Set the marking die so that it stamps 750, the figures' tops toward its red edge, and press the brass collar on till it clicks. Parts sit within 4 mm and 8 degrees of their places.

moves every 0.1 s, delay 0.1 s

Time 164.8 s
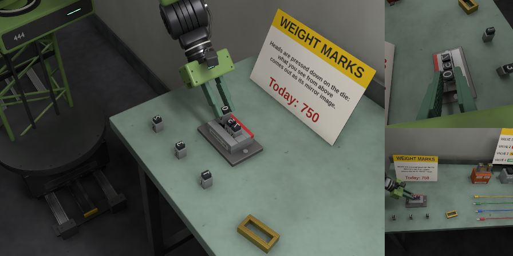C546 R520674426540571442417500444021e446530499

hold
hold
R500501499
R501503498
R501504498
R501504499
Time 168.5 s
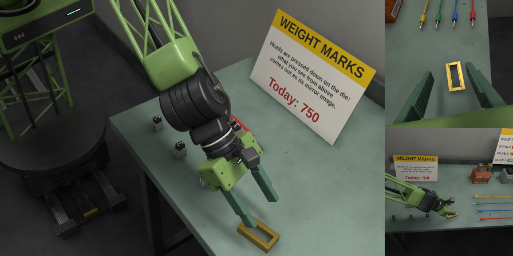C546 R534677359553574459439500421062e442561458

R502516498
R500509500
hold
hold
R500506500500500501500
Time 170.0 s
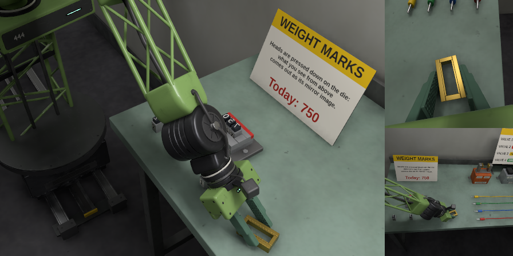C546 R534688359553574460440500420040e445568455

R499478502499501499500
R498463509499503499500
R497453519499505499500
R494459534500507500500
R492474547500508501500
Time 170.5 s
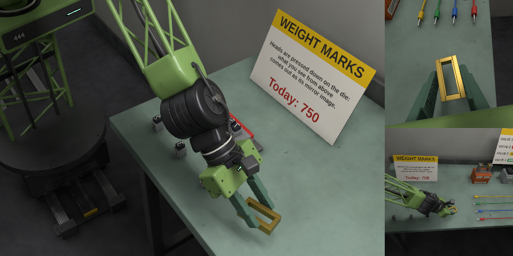C546 R533671365552573456436500423039e441552465

R491489554500509502500
R489497558499510502500
R488501558500509501500
R488502557502508500500
R488503555502507499500
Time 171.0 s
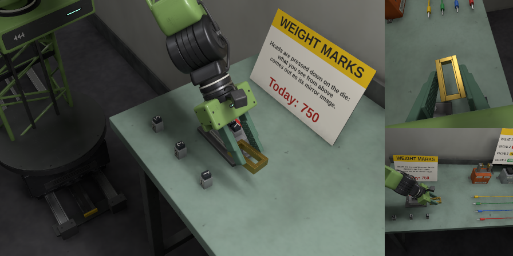C546 R528666395543574448424499435039e442536486

R490504555500507499500
R491504548500505500500
R493507538501503501500
R495509523501502501500
R498509512
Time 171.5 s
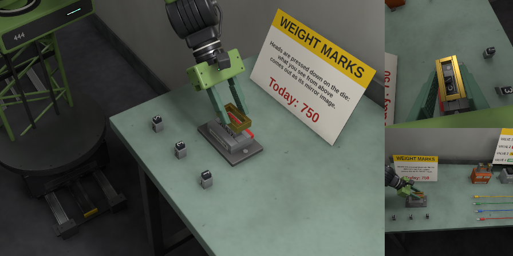C546 R523668419538574445418500443039e444529498

R499506505
R500502502
hold
hold
hold
R500501500
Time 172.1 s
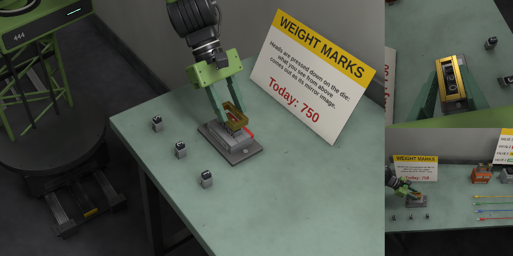C546 R523670421538574445418500443039e445530498

R500504500
R500505500500501500500
R500505500
R500504500
R500505499
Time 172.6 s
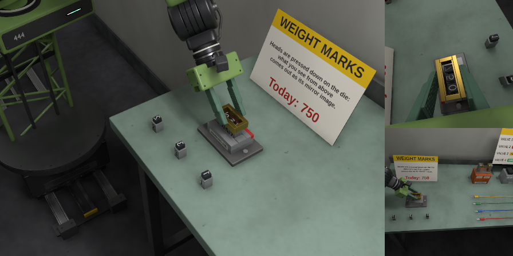C546 R523673421537574445417500444039e447532497

R500505500
R500505500
R499505500
R499505500
R500505500
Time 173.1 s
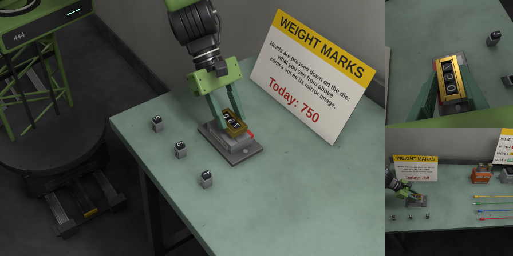C546 R523676421537574445417500444039e448533496

R500504500
R500503500
R500502501
R500499500
hold
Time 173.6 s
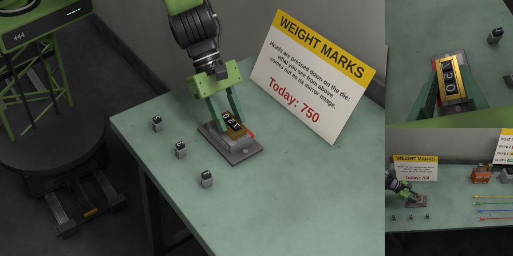C546 R523678421537574445417500444039e449534496

hold
hold
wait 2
R500503499
R500506499
R500506499
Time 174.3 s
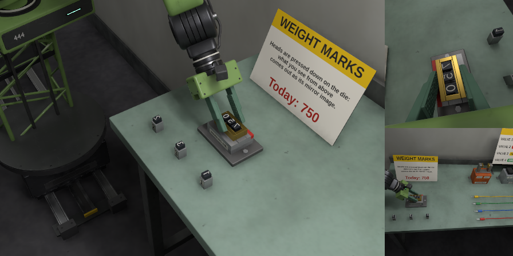C546 R523678421538574445417500444039e449535495

R500507499
R500504499
R500501499
R500498499
R500497499500500500500
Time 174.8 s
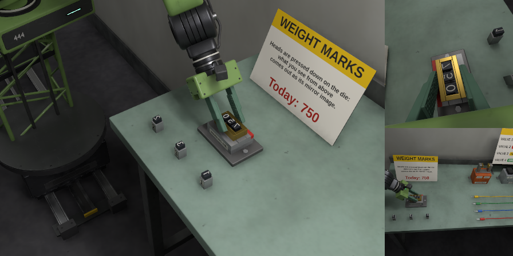C546 R523678421537575445417500444039e449534496

R500496499
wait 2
R500500501
hold
R500500501
R500500502
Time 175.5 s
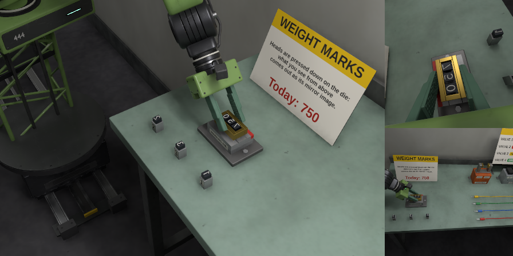C546 R523677421538574445417500444039e448534496

R500502502
R500503501
R499505501
R499506501
R500508501
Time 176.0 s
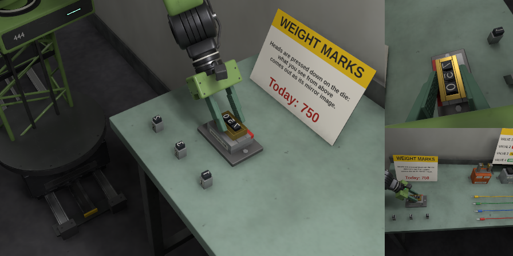C546 R523678421538574444417500444039e449534495

R500510501
R500511501
hold
hold
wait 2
R500506502
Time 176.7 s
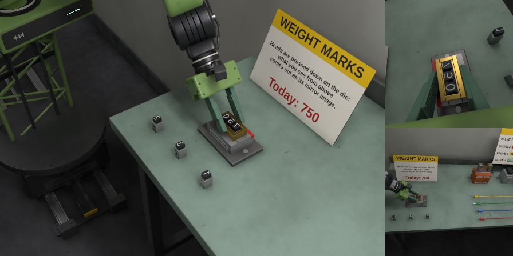C546 R523678421538573444417500444039e449535495

R500502501
R500499501
R500496501
R500495501
hold
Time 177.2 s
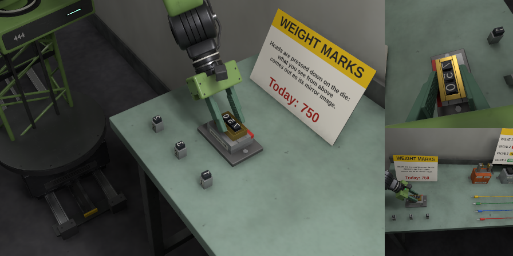C546 R523678421537574445417500444040e449535496

hold
R500499500
hold
hold
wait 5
R500500500500500500510
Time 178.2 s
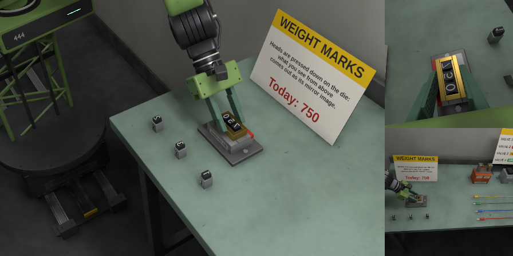C546 R523678421537575445417500444039e449535495

hold
hold
hold
R500498500
R500489500
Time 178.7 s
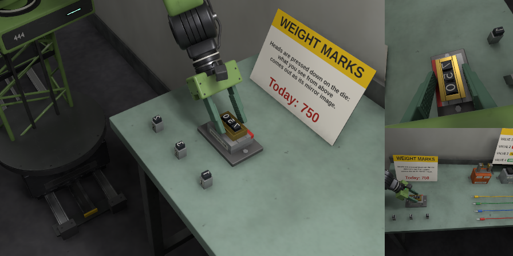C546 R523678421537575445417500444050e449534496

R499479502500500500520
R497470505
R494466509500500500540
R489463516500500500540
R486465521500500500534
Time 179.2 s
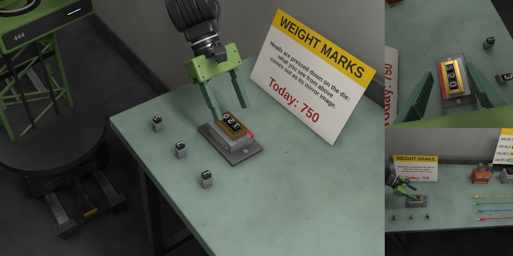C546 R521664424538574445417500444077e440523504

R487474520
R490484514
R495494507
hold
hold
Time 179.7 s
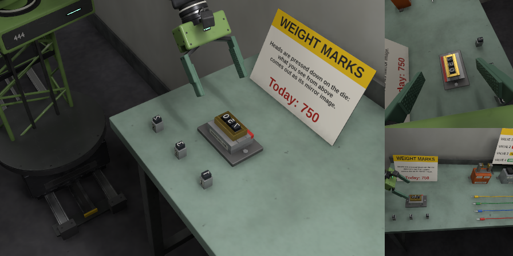C546 R515653432538574445417500444104e433516510

R500500500
hold
R500500501
R500500501
hold
